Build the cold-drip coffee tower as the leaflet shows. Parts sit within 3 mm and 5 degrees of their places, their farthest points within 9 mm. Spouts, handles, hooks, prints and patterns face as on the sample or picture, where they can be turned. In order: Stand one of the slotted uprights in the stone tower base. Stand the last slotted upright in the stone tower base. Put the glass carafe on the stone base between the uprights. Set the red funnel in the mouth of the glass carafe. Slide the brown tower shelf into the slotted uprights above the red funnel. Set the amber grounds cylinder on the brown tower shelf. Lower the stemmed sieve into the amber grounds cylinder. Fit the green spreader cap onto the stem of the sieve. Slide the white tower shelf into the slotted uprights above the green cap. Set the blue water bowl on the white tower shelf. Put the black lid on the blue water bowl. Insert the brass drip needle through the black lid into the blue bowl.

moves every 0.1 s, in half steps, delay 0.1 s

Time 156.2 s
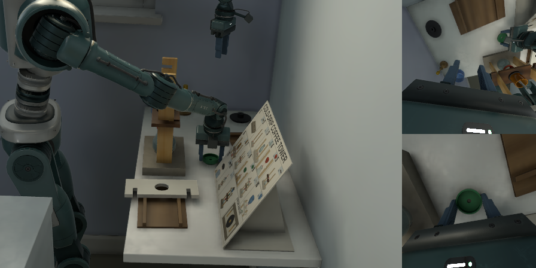C525 R523721673501597525600500497055e479637607 L527645724498600502457501410043e454584739

hold
hold
hold
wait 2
R501478502500502500500
R501456502500506500500
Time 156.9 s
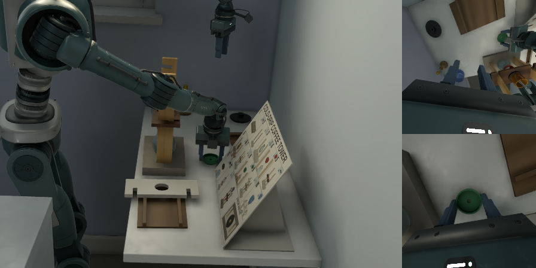C525 R522720673501597526600500496055e479636605 L527645724498600502457501410043e454584739

R506432501500516500500e527462466
R505418504498528501500e528452468
R509410505498536501500e525450473
R509412505500536500500e521454479
R510412507501536502500
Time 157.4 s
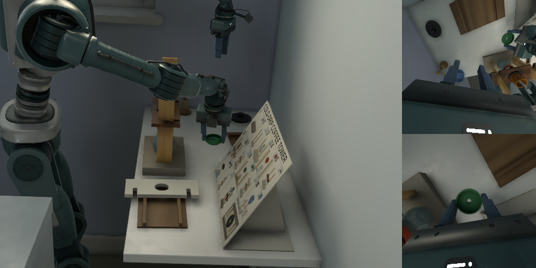C525 R524698674508597524596499471055e486624597 L527645724498600502457501410043e454584739

R509412508501536502500
R506414508500538500500
R500414507500536500500
R494416505500536500500e512454499
R487418503498536501500e509454498
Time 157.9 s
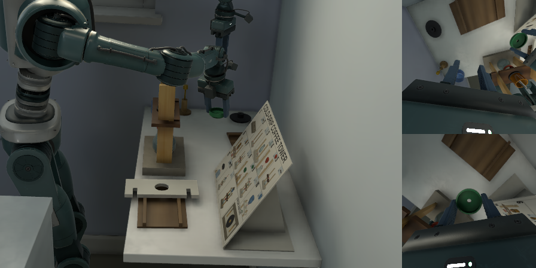C525 R525675675516597521581500441055e490613595 L527645724498600502457501410043e454584739

R476424501498536501500e506456495
R466430501500536500500
R453440498500538500500
R442450497500538500500
R435464494500536500500
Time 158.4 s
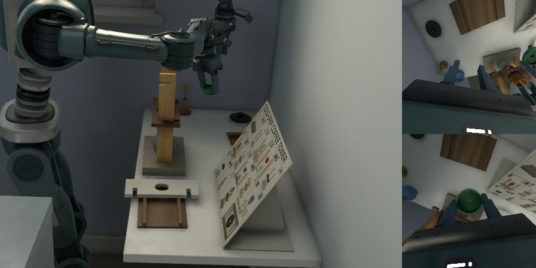C525 R514657675522597514556499417055e491603594 L527645724498600502457501410043e454584739

R430474494500536500500
R427482493501536502500e500484507
R425486495501536502500
R425492497498538501500
R426496499498536501500
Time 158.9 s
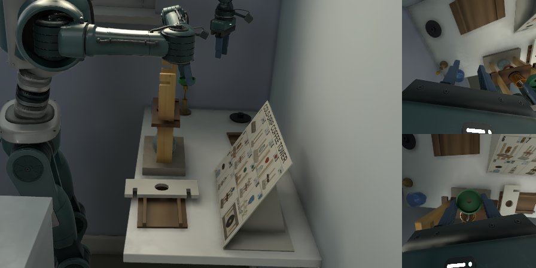C525 R494652673526596506525499403055e491600596 L527645724498600502457501410043e454584739

R438500502500530500500
R453504501500524500500
R468504502500516500500
R483504501501508502500
R493502500
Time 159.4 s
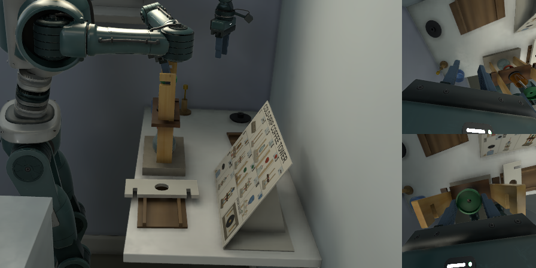C525 R483653673526596501506500400055e490601601 L527645724498600502457501410043e454584739

hold
hold
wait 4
R500512500500502500500
R499522498
R499528498
